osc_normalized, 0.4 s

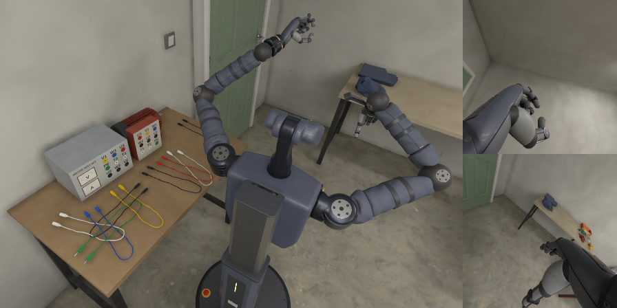R 505 -186 396, 0 0 -100, 100 0 0, 96, tips 15 -12 123, 21 106 124, 4 106 125, -13 107 122, -28 104 102. L 566 116 716, 55 -83 -9, -47 -22 -85, 11, tips 18 -29 106, 18 -65 108, 6 -44 74, -10 -40 66, -22 -39 60. Base. Camera -623 -150 1107, 66 32 -68, 49 -87 7

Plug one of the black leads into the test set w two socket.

[0.000, 0.000, 0.000, 0.000, 0.000, 0.000, -1.00, 0.000, 0.000, 0.000, 0.000, 0.000, 0.000, 0.000, 0.000, 0.000, 0.000, 0.000, 0.000, 0.000, 0.000, 0.000, 0.026, 0.462, 0.273, -0.479, -0.282, 0.114, 0.77, 0.000, 0.000, 0.000, 0.000, 0.000, 0.000, 0.000, 0.000, 0.000, 0.000, 0.000, 0.000, 0.000, 0.000, 0.000, 0.000, 0.000, 0.000]
